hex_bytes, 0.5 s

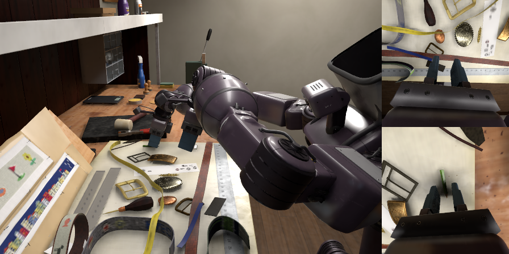R -145 483 1240, -30 95 3, 8 0 100, 28. L -11 330 842, -32 95 6, 17 -1 99, 28. Camera 532, 0 32 95, 100 1 0

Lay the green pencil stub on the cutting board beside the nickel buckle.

73A93B3AD800800800B39800800800800800800B3D
